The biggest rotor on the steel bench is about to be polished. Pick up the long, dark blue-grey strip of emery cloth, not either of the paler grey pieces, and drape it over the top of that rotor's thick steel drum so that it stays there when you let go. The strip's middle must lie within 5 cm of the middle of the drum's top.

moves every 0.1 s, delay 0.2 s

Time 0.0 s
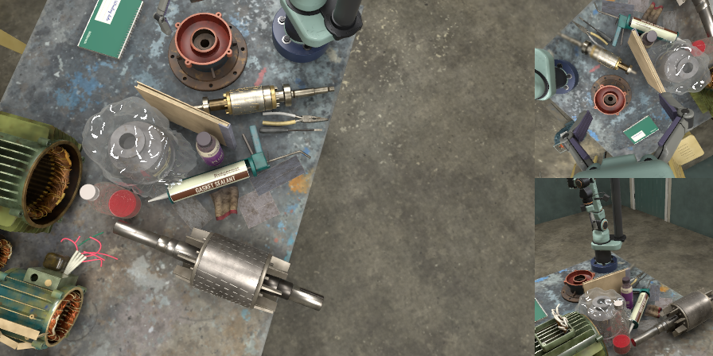C580 R464661358505599487436493423092e509618402

hold
R503501497498495502500
R508503492494487505495
R514506486489477510500
R518509482486469514495
R521512479485462520500
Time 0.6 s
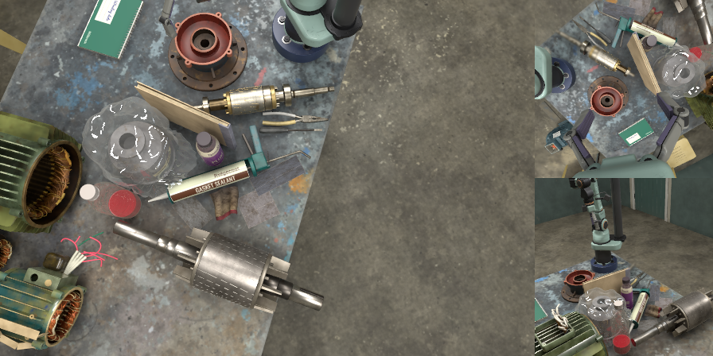C580 R466662356503598481447486417087e515617403

R524515476484455526496
R527518474486451531500
R527521473488449535495
R527522474492450537500e541507502
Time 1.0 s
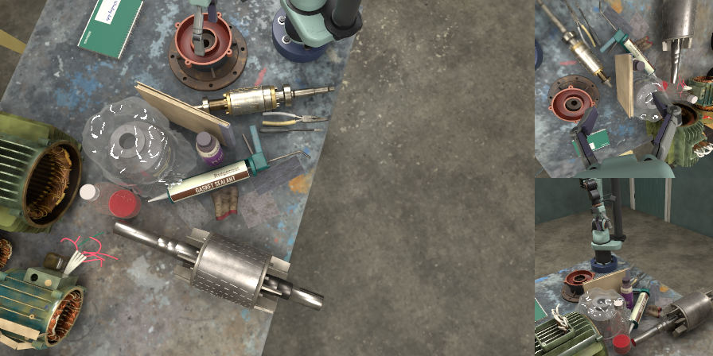C580 R476668347490591459507460409077e531616406

R527523474496450539496e533507504
R526524475500452541500e525506506
R526526475504453542495e514504510
R525527475508454543500e504502510
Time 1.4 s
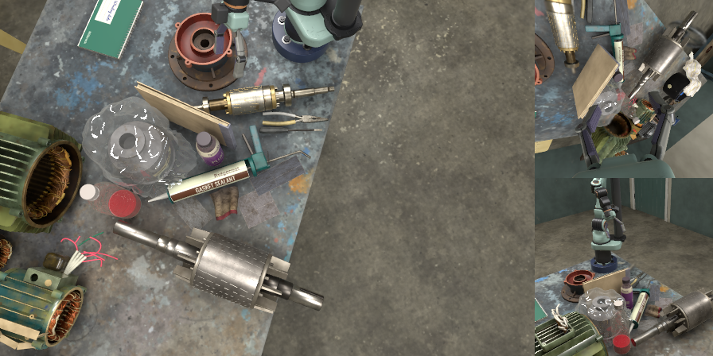C580 R484675339479582446565470430070e543618408

R524528476511455543496e494499507
R524529476515456543500e483496502
R523530477518458543495e474494494
R523532477522458542500
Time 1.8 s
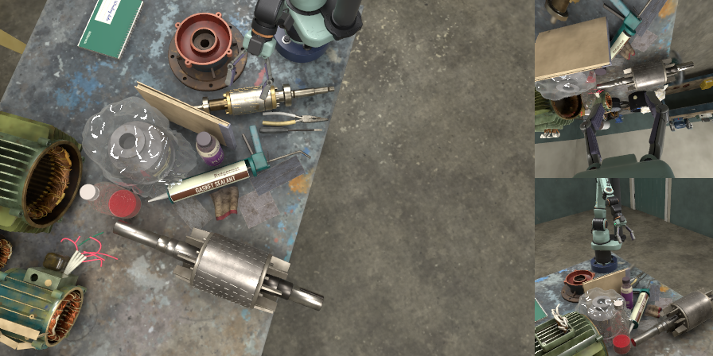C580 R492685330470575441595518474061e542618410

R522534477524459541495
R522535477527460540500
R521536477530461539495
R521538477533462537500
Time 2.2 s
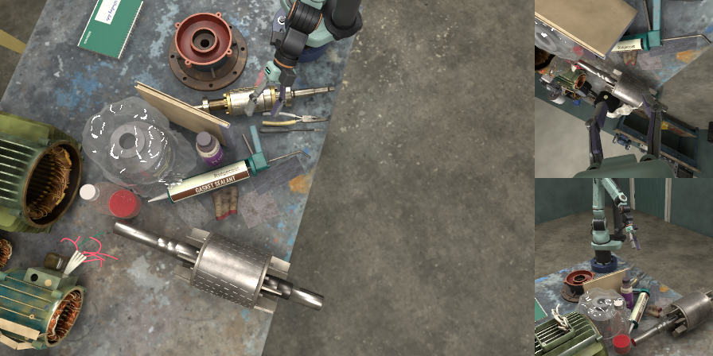C580 R501698321461574445568564536049e528616402

R519542477536463535494
R518547478538463533500
R515551479541463531496
R513554480541465527500
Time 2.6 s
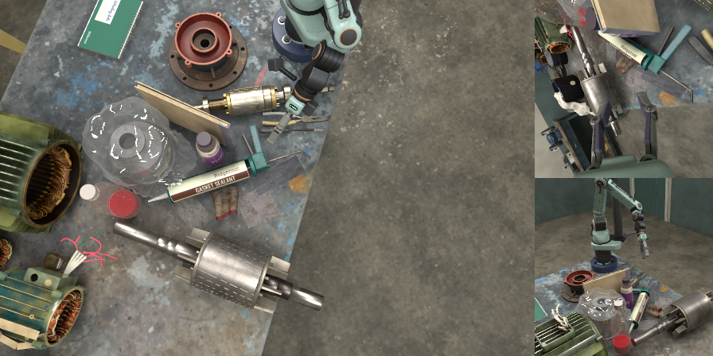C580 R507712314452576457515556582038e510625374

R509554482540469522500
R505551486535474517500
R501545490528480512500
R498535494518487508500
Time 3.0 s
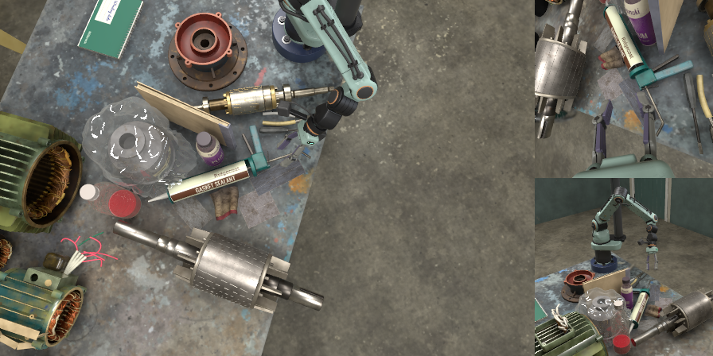C580 R510728308445578472476517596036e514642352

R497526496509493504500
R497516498
R499508499
hold
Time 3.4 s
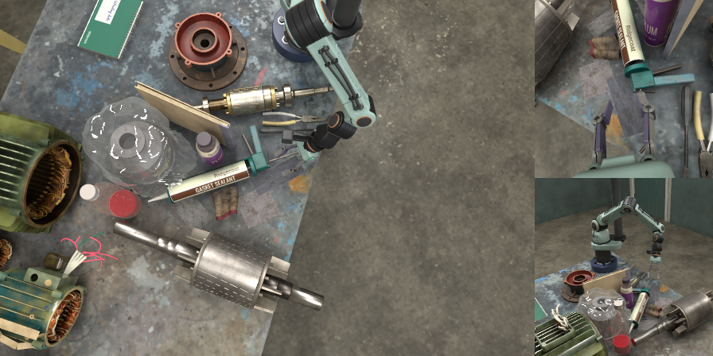C580 R510738306442578478464500593036e517650345

R500501500
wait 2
R499506498
R498514495
R497523494500499500500
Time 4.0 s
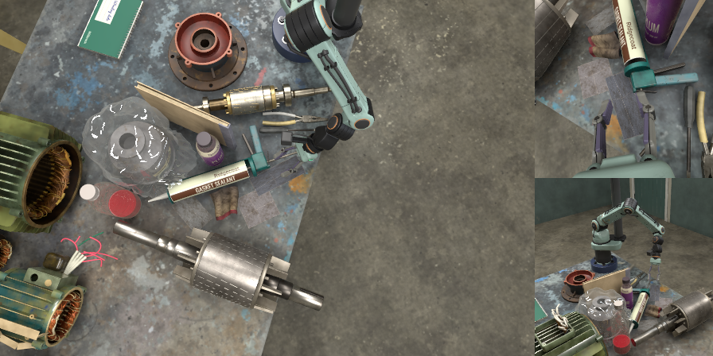C580 R510739306442578478464500593036e517651345

R496528493
R497529495
R498528496500499500500
R500525498
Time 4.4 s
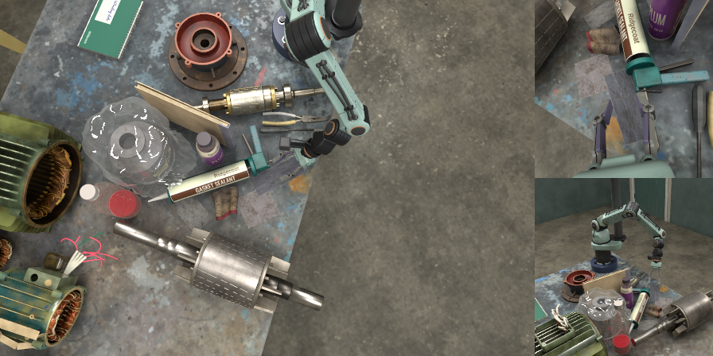C580 R508747304442578477464500593036e517658341

R500521499
R500515500
R499510500
R500505500
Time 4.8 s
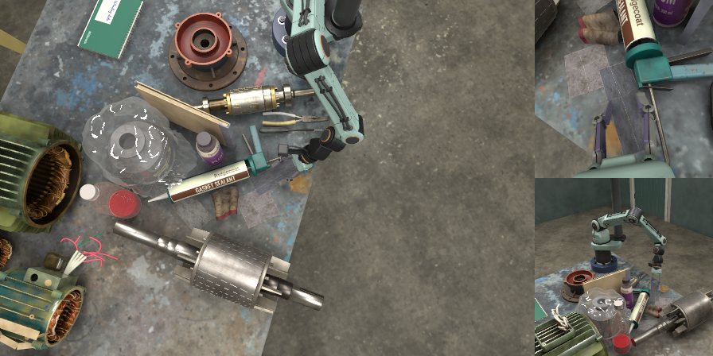C580 R508756303442578477463500593036e518664338

hold
hold
R500502501500500500490
hold
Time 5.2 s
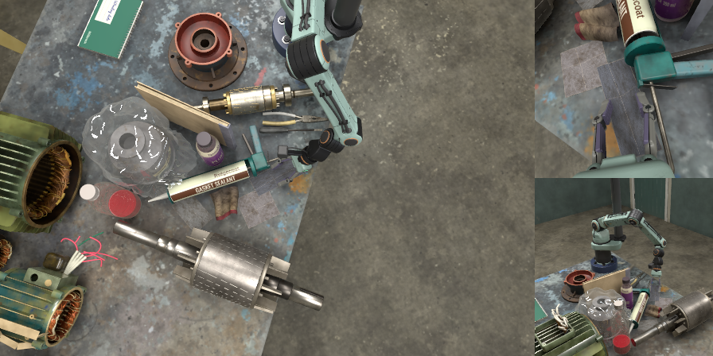C580 R508757303442578477463500593037e518664338

hold
R500502500501500499500
R500502500501500499490
hold
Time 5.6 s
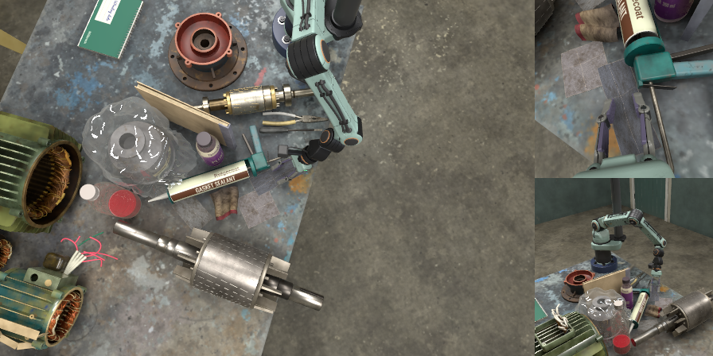C580 R508757303442578477463500593027e518664338

hold
hold
R500503501500500500491
hold
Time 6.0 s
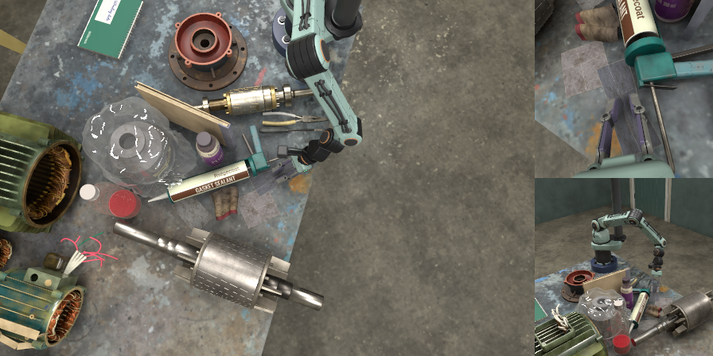C580 R508757303442578477463500593018e518664338

hold
hold
R501503501501500499495
Re496503499
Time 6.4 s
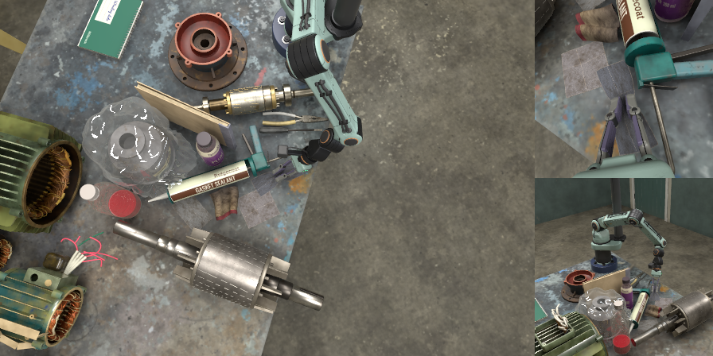C580 R508757303442578476463501593008e518664338

hold
hold
hold
hold
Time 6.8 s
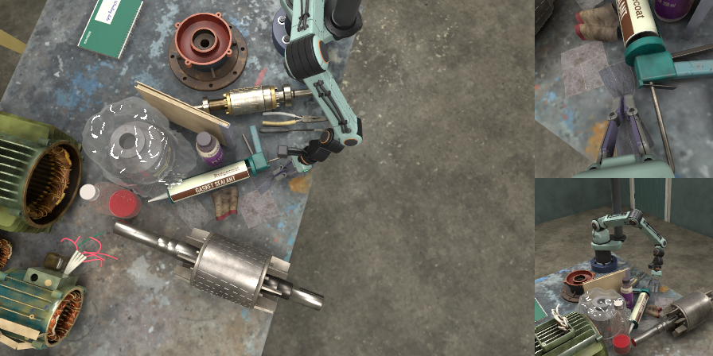C580 R508757303442578477463500593002e517665338

R501496500
R501489499
R501477497
R501467495
R500457492500498501500
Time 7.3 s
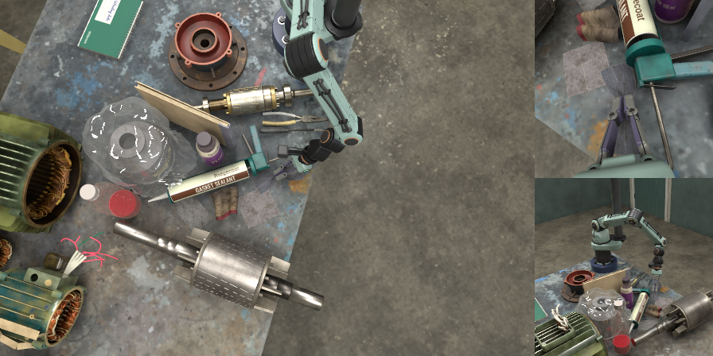C580 R509752303443579477463500593002e517662339

R499449489500496501500
R496443485499491501500e494463523
R493440480499487501500e491462526
R489440475498483502500e489465528
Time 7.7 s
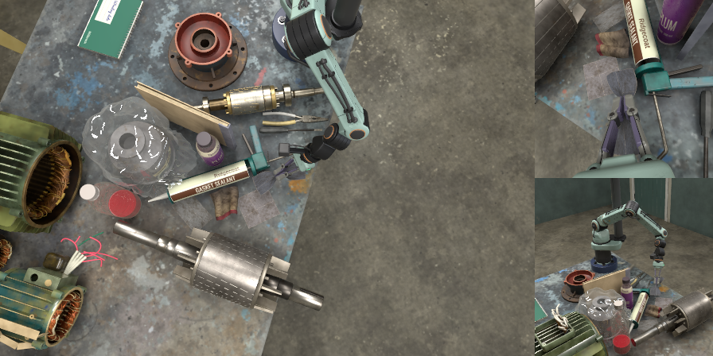C580 R508735299444578473457500590002e517651345

R486442469498481502500
R481448462497479503500
R478453457497478503500
R474461452497477503500
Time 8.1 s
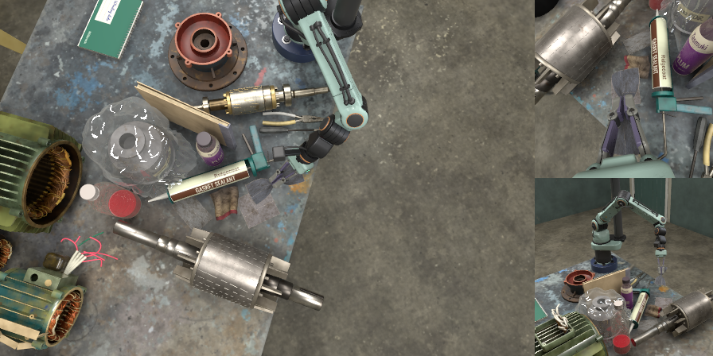C580 R504718289448576461441501581002e513640354

R472469448497477502500
R471479448498479502500e499504496
R472487449498481502500e514507490
R473493451498483502500e520513483
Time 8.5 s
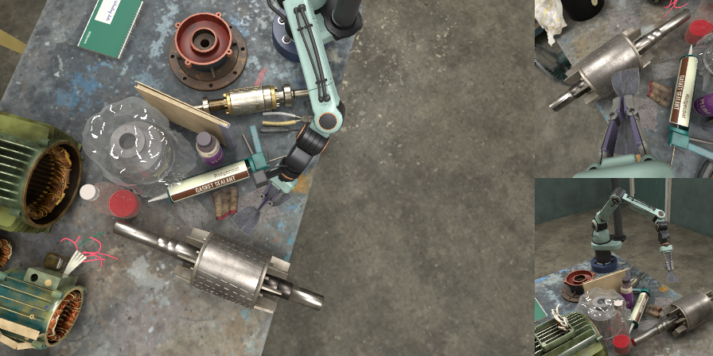C580 R495706272458574447422501563002e509639356

R473497451497484502500e514523477
R475503453498486502500e505532474
R478507458498489501500e500538473
R483510467499493501500e497538476
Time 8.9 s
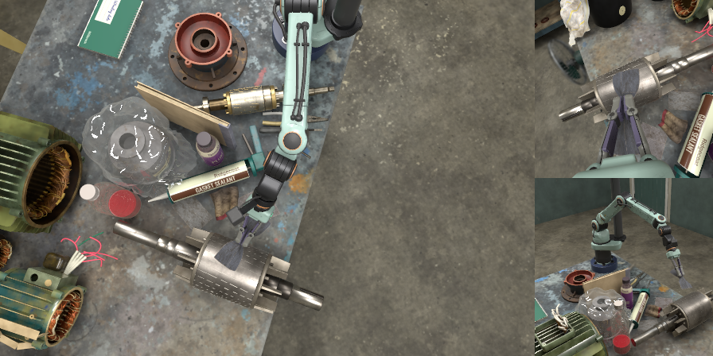C580 R486704256468572438412501547002e514645349

R488511475e497533481
R493510484e498525487
R496506491
hold
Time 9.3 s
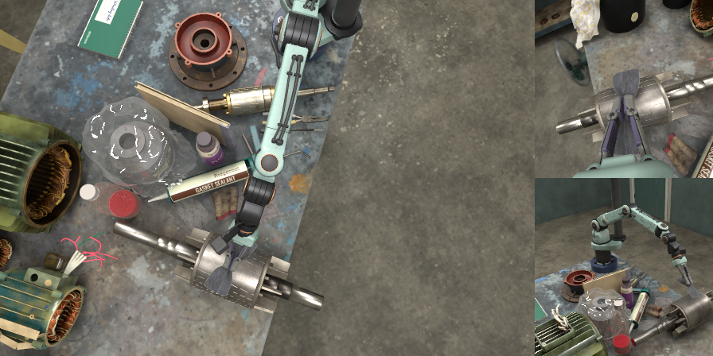C580 R481708246471571436409500541002e513657342

hold
hold
R499505499500497500500
R499509498500495500500
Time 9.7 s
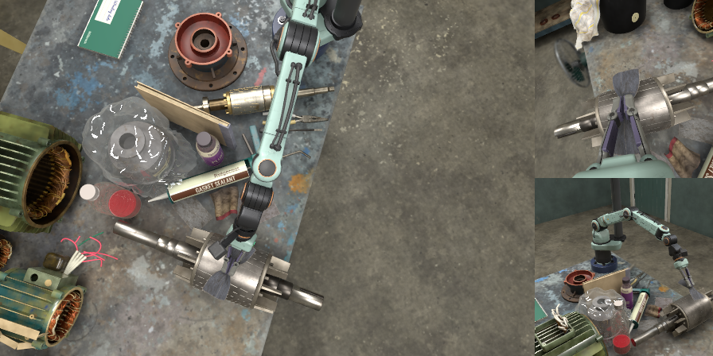C580 R481708245471571436409500542002e513659341

R498513498500492500500
R498515498500491500500
R498517498500490500500e493510497
R498517498500490500500e494512497
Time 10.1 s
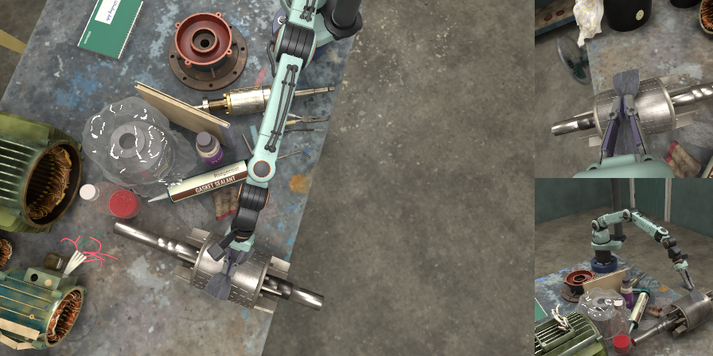C580 R480712244476571434406500535002e511660341

R498518498500492500500e497512496
R499518499500495500500e498512496
R499515499e500510496
R500511500500499500500e502508497
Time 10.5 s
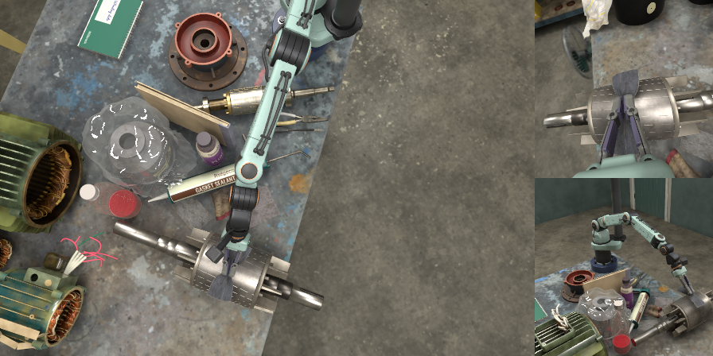C580 R480719244482571432403500525002e510664339

R500507500
hold
hold
hold
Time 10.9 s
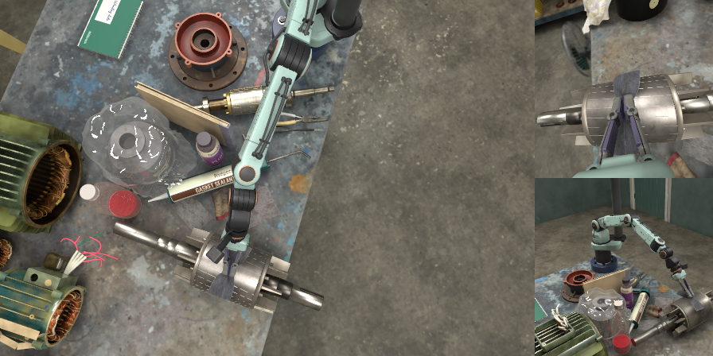C580 R480721244483571432403500524002e510666339

R500500500500500500540
R500500500500500500540
R500500500500500500540
R500500500500500500540
R500499500500500500532
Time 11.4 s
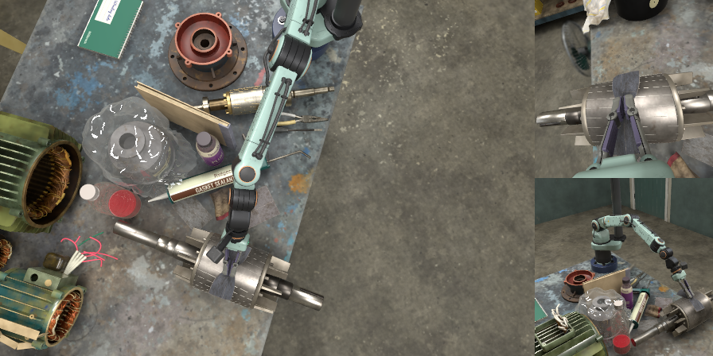C580 R480721243483571432403500524012e510666339

hold
R500498500500500500507
R500494501
R501487503500500500514
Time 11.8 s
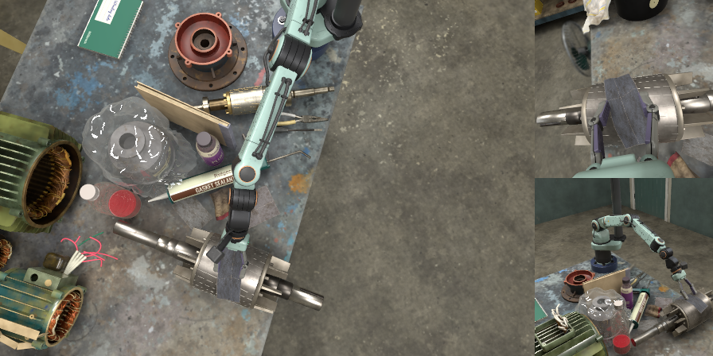C580 R480721244483571432403500524051e510666339

R502478508e510483504
R504469513500500500526e516475507
R505461521
R507456527500500500520
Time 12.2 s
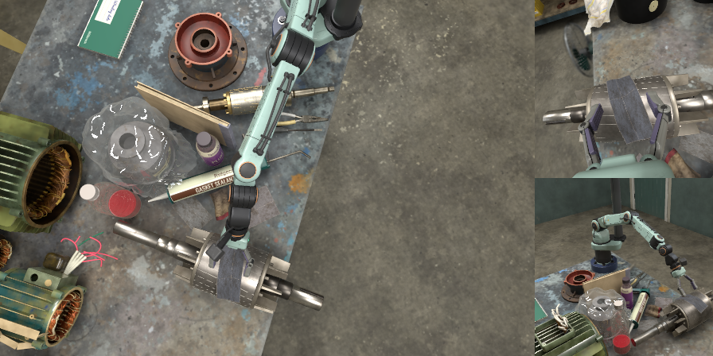C580 R480713246483571432403500524079e513661340

R508457532
R509461534
R509468532
R507475527
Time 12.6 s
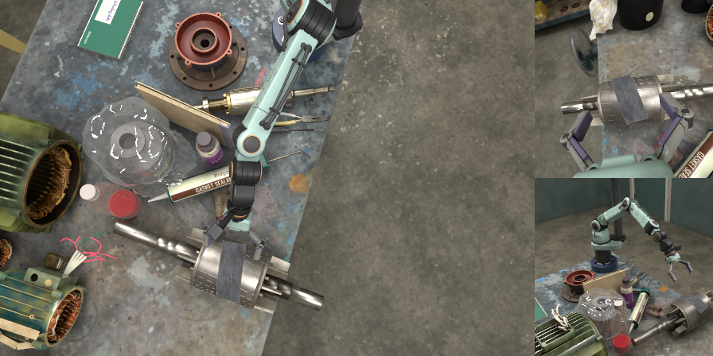C580 R483700256483571431403500524092e519646348

R505485517
hold
hold
R500500501
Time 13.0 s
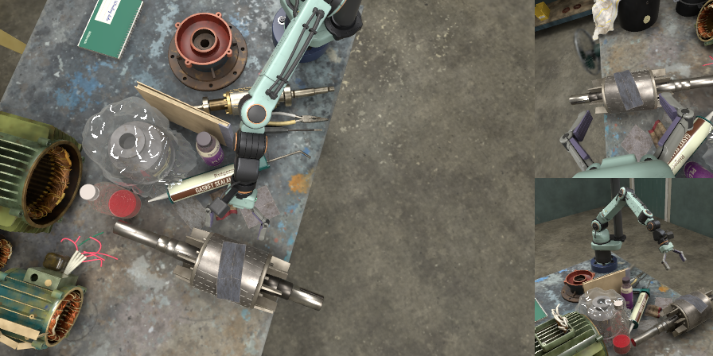C580 R484693263483571432403500524092e522638354

hold
hold
hold
hold
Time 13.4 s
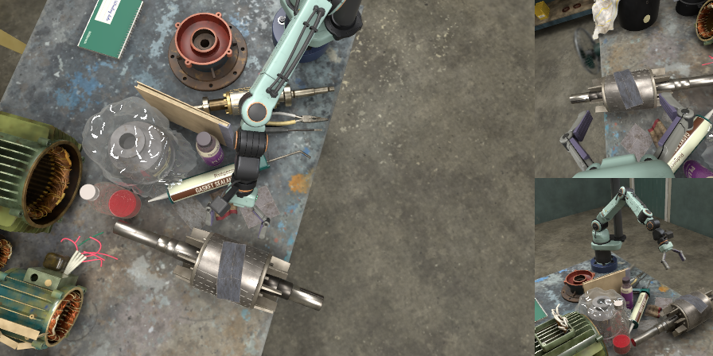C580 R484693263483571432403500524092e522638354

hold
hold
hold
hold
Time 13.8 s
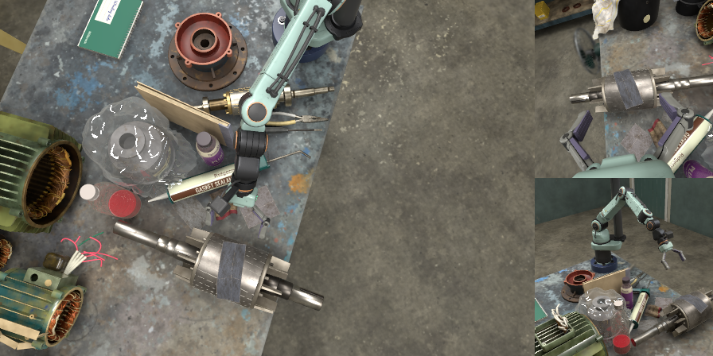C580 R484694263483571432403500524092e522638354

done
